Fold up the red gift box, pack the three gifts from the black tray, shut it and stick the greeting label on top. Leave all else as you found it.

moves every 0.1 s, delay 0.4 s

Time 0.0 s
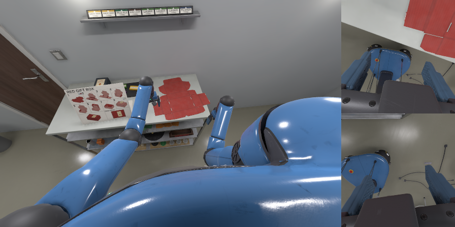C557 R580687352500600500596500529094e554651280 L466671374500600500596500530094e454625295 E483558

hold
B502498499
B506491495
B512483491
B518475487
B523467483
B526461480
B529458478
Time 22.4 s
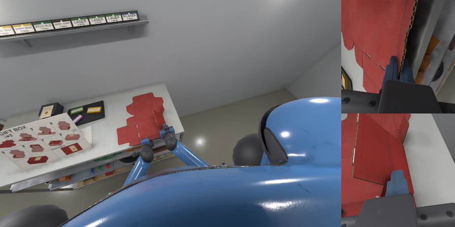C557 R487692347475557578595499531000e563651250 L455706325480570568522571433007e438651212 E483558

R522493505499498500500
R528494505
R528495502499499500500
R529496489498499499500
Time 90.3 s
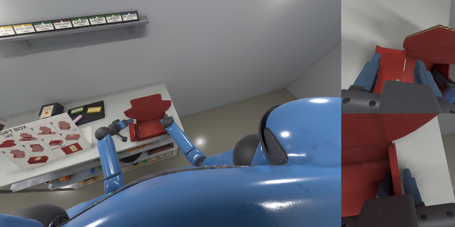C557 R492707368493582556594487530021e542652270 L424682348522571567583451526062e442653236 E483558

L505531503
L511532505
L514522506
L513511505
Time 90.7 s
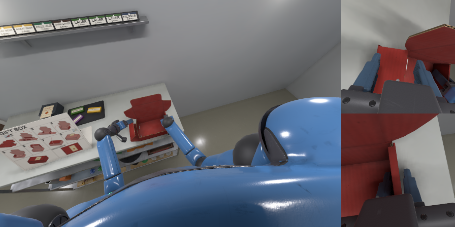C557 R492707368493582556594487530021e542652271 L424684347522571567583450526064e442653236 E483558

L509502504
L505497503
L504494503
L505494503
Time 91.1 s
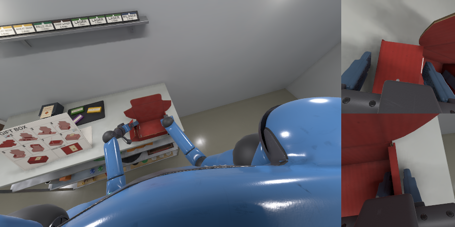C557 R492707368493583556594487530021e542652271 L428696349522571567583450526094e443653235 E483558

L506493504
L508493505500500501500
L511492506499500503500
L513492506499500504500
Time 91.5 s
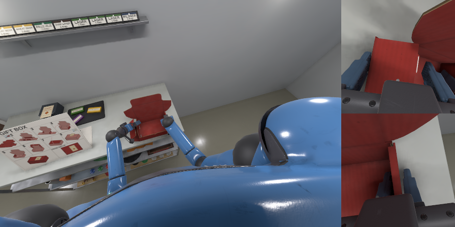C557 R492707368493583556594487530021e542652271 L431695350522571567583450526094e443653235 E483558

L513494506499500504500
L513496506498500504500
L512498505498500503500
L510499505499500502500
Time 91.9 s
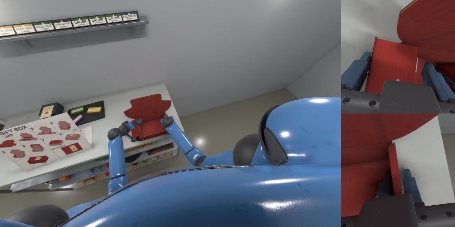C557 R492707368493583556594487530021e542652271 L435691351520572566584452526094e444653235 E483558

L505500504
L501501503500501501500
hold
hold
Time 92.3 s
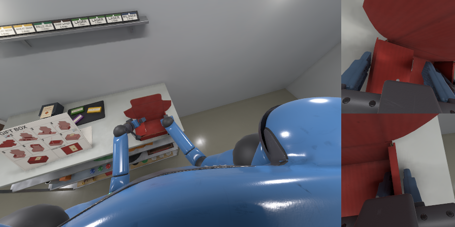C557 R492707368493583556594487530021e542652271 L441689353516574565587458527094e444653236 E483558

hold
hold
hold
hold
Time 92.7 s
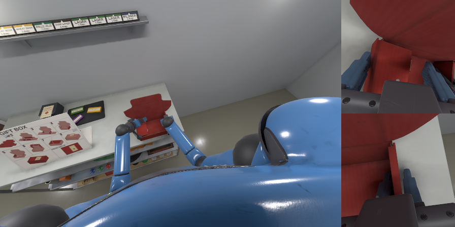C557 R492707368493583556594487530021e542652271 L443689353515575565588460527094e444653237 E483558

hold
L491505500500500500468
L484508498
L489507499499500501500
L498505501498500504500
L502506502497500510500
L503507503496500514500
L505507503495500514500
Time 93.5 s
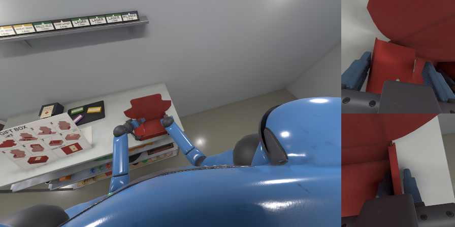C557 R492707368493583556594487530021e542652271 L439691352515575565588460526094e444653236 E483558

L504508503495500514500
L503509503495500515500
L502510503495500514500
L500512502497500508500
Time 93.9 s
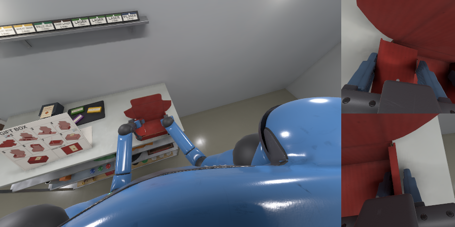C557 R492707368493583556594487531021e542652271 L440693353501580561593477528073e444652238 E483558

L498516501
L496520499
L496524498
L494528495
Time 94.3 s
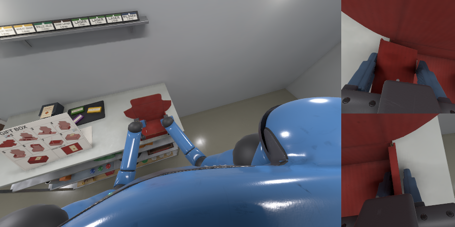C557 R492707368493583556594487531021e542652271 L441694353483582555596501529072e445652241 E483558

L492532492
L489536489
R497502503499500500500 L497503504500500500500
L497503504
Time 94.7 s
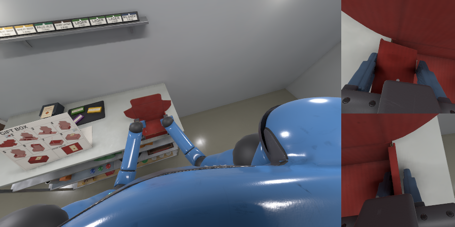C557 R491707369493582556594487530021e541652272 L439695354480581556596503529072e445652242 E483558

R497502505 L496503505500500499500
hold
hold
R502506500502500500500 L501501499501500493512
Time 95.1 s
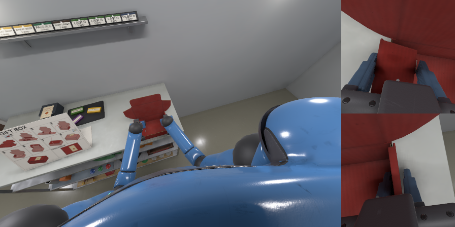C557 R491706368493584554594488531021e541652272 L439694353480580556596504529072e445652240 E483558

R501510500 L501499499503500486500
R501510500 L501498499504500484500
L501498500504500484500
L502497501503500483500
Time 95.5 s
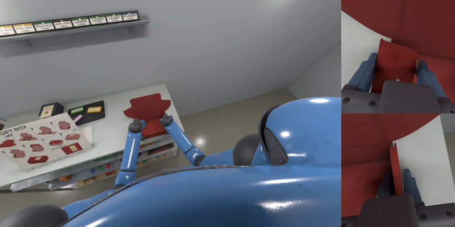C557 R491707368493583555595488530021e541652272 L439694353482581556596502529072e445652241 E483558

L502495501503500483500
L501495501504500483500
L499495501505500483500
L499495501506500483500
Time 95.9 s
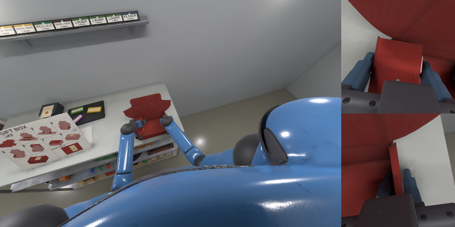C557 R491707368494583555594487530021e542652272 L440693353501579561593477528084e445652238 E483558

L499495501505500484500
L499497501503500490500
hold
hold
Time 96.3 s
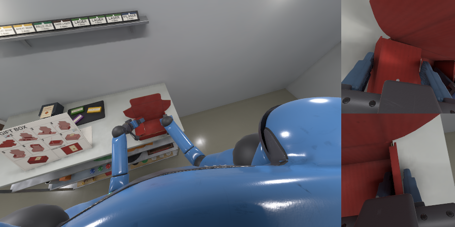C557 R491707368494584555594487530021e541652272 L440691353521572566584452525084e444653236 E483558

L497504501500500500490
L493508500500500500490
L495507500499500501490
L500504501499499501468
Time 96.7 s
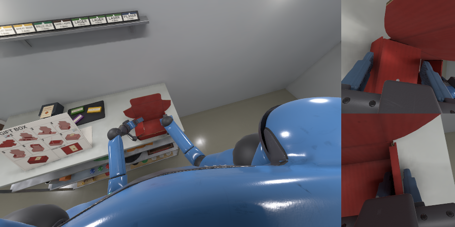C557 R491707368494584555594487531021e542652272 L439689352529566569578441523086e444653236 E483558

hold
hold
L505500503
hold
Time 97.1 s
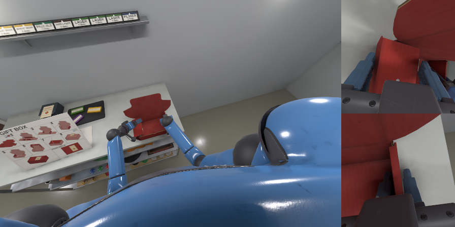C557 R491707369494584555594487531021e542652272 L437691352528567568579443523078e444653236 E483558

hold
hold
hold
L504500503500500497520
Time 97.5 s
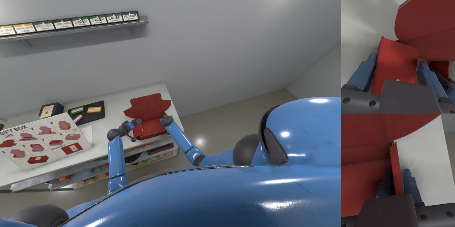C557 R491707368493584554594488531021e542652272 L437692352527568568580445524074e444653235 E483558

hold
hold
L505500502500499496500
hold
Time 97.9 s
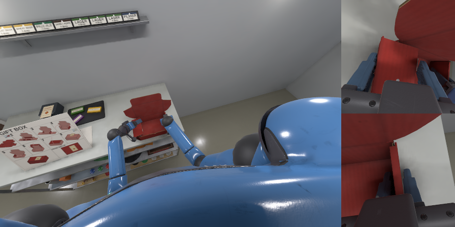C557 R492707368493584554594488531021e542652272 L437692352526568568580445524074e444653235 E483558

hold
hold
hold
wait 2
L500499502500500501500
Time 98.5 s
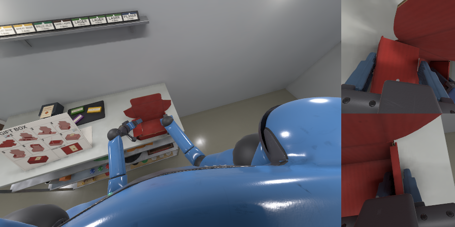C557 R491707368493584554594488531022e542652272 L437692352527568568580444524085e444653235 E483558

L503497503499500504500
L506495503498500506500
L506494504497500507500
L507494504498500507500
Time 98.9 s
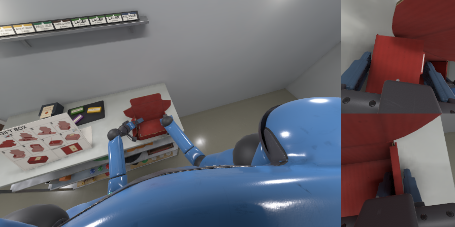C557 R491707368493584554594487531021e541652272 L437692352528567568579443524094e444653235 E483558

L510497505498500506500
L510499505499500504500
L506499503
hold
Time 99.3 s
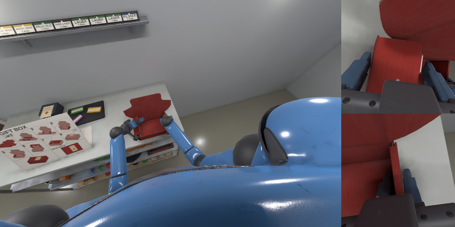C557 R491707368493584554594487531021e541652272 L439689353522571567583450526094e444653236 E483558

L500501501
hold
hold
hold
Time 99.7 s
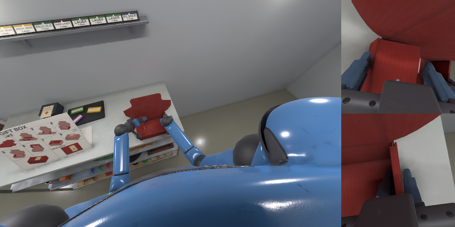C557 R491707368493584554594488531021e541652272 L443688354517573566586456526094e444653237 E483558

L501501501
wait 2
L497498502502500492500
L495495502504500484500
L493495501505500482500
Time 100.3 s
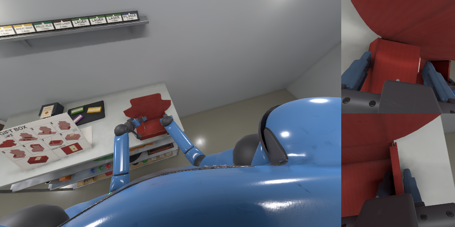C557 R491707368493584554594487531021e541652272 L443688354518573566586456526094e444653237 E483558

L493495500505501481500
L494496500505500481500
L494497500505500483500
L496498501504500490500
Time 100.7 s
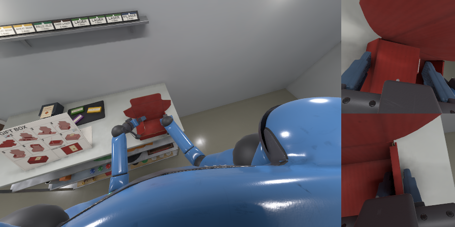C557 R491707368493584554594487531021e541652272 L442687354526569568580445525094e444653237 E483558

hold
hold
hold
L499504500499500500497
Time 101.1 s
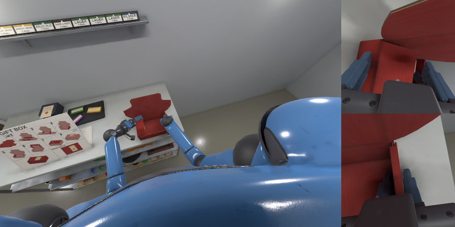C557 R491707368493584554594488531021e541652272 L439685353544553573561423519094e443653237 E483558

L498506500499500500497
L497507500500500500497
L497507500
L498505501500500499497
hold
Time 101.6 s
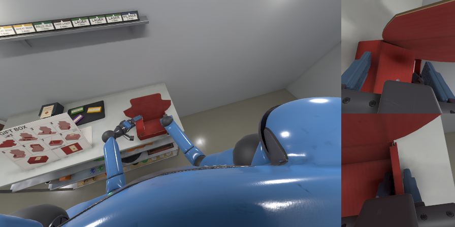C557 R491707368493584554594487531021e541652272 L439685353545551573559422518094e443652237 E483558

L500501502499500500497
L500500501
L500500501500500500497
hold
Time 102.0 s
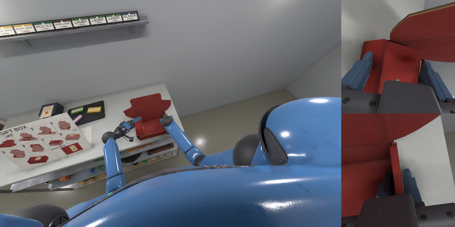C557 R491707368493584554594487531022e541652272 L438688353545551574559421518088e443652237 E483558

L500501501500500500497
hold
L500501502500500500497
hold
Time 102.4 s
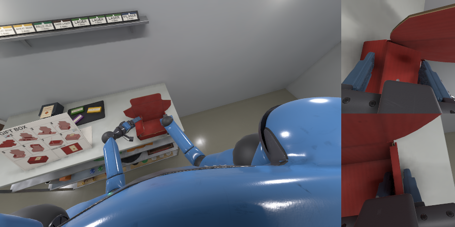C557 R491707368493584554594487531021e541652272 L437687353545551573559422518082e442652237 E483558

L500501502500500501476
L501502501499500504500
L501503501497500507500
L502505502496501511500
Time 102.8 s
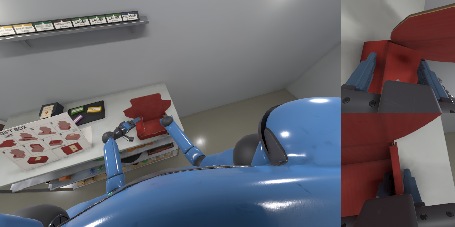C557 R491707368493584554594487531022e541652272 L437688353545551573559422518076e443652237 E483558

L502506501495501514500
L502506502495500515500
L502505502495500517500
L502504502495500518500
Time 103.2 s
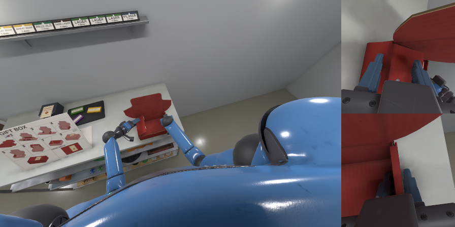C557 R491707368493584554594488531022e542652272 L437688353541555572564426520053e443653236 E483558

L502504502494500519500
L502504502494500518500
L502505502495500517500
L502505502495500517500
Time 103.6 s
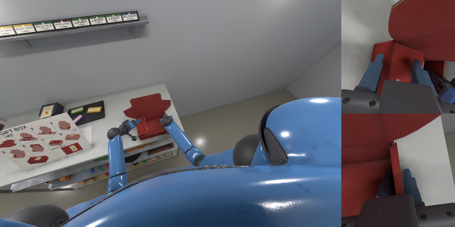C557 R491707368493584554594487531022e541652272 L438691353527569568580445524052e443653237 E483558

L502505502494500517500
L502507502494500517500
L501509502495500516500
L501509502497500509500
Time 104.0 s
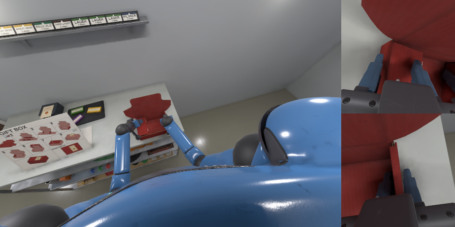C557 R491707368493584555594487531021e541652272 L439692353506578562592471528052e444652238 E483558

L500509501
hold
L500504501500500500500
L500502502
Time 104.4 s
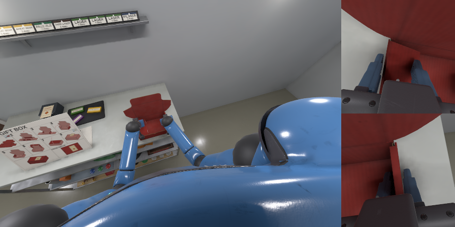C557 R491707368493584555594487531021e541652272 L440695354485582555596498529052e445652242 E483558

hold
L500502501
L500506501
L499511501
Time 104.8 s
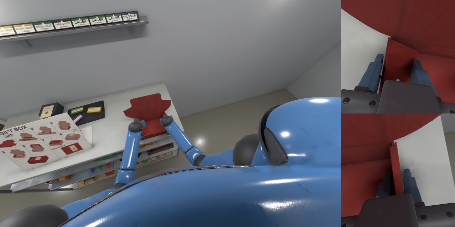C557 R491707368493584554594487531021e541652272 L440697354483582555596500529053e446652242 E483558

L497513501
L494513499
L491513492
L490512488
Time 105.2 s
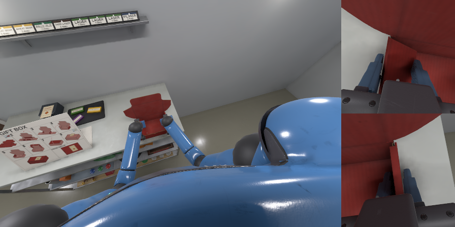C557 R491707368493584554594487531022e541652272 L440698353483582555596500529053e445652242 E483558

L494507492
L498502498
hold
hold
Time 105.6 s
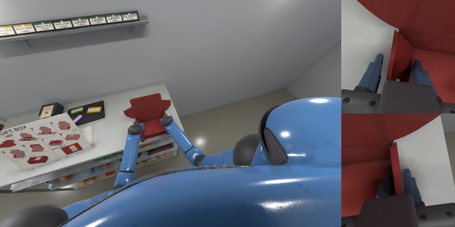C557 R491707368493584554594487531021e541652272 L437704351483582555596500529053e445652240 E483558

L499501501499500500460
L499501501499500500460
L500500501500500500460
L500500501500500500460
L499500501500500501471
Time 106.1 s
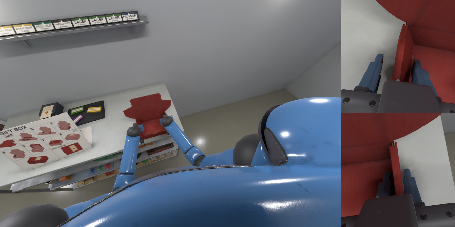C557 R491707368493584554594487531021e541652272 L436705349483582555596500529053e445652238 E483558

hold
hold
hold
L499500502500500500500
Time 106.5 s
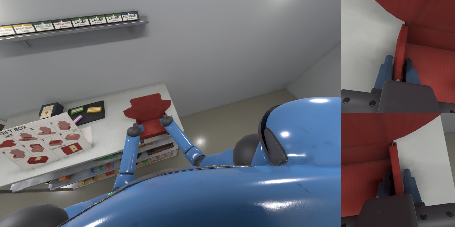C557 R491707368493584554594487531021e541652272 L436705349484582554596500529018e445652238 E483558

L499500502501500497500
L499501501502501494500
L499500501503500492500
L499499501502500493500
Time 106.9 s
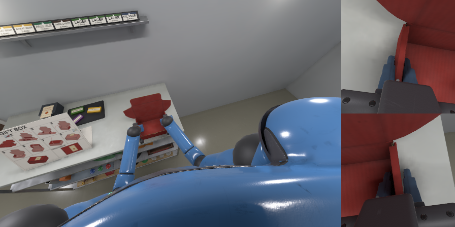C557 R491707368493584554594487531021e541652272 L436705349483582554596500529014e445652238 E483558

L499500502501500497500
L499500501499500502500
L499500501499501505500
L499500502498501505500
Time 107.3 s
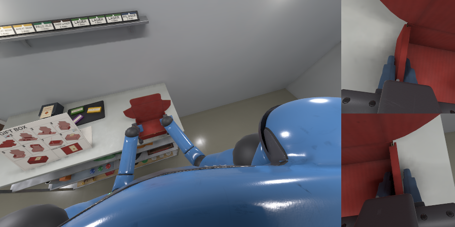C557 R491707368493584554594487531021e541652272 L436705349488582556595494529015e445652237 E483558

L500499502499500503500
L500500501
hold
hold
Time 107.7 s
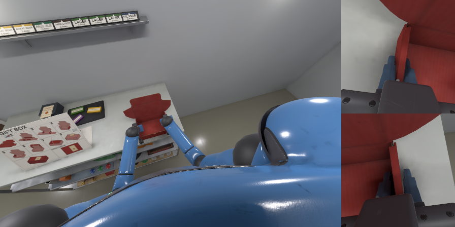C557 R491707368494584555594487531021e541652272 L436705349485582555596497529013e445652237 E483558

hold
hold
L501499501
hold
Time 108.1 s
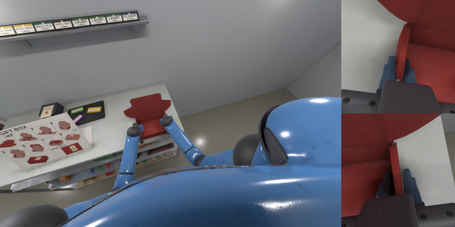C557 R491707368493584554594487531021e541652272 L436705349483582554596500529013e445652238 E483558

hold
L501501501500500500506
L501503501500501501500
L500506501499501502500
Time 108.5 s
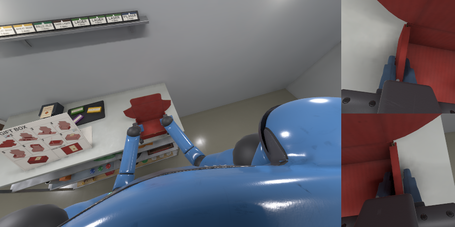C557 R491707368493584554594487531021e541652272 L436705349483582554596501529013e445652238 E483558

L500509500499500504500
L500512500499500504500
L500514500498500503506
L500516500
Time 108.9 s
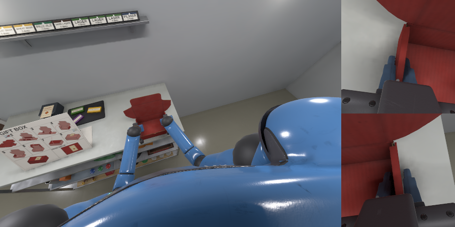C557 R491707368493584555594487531021e542652272 L436705349483582554596501529013e445652238 E483558

L500516500499500502506
hold
hold
hold
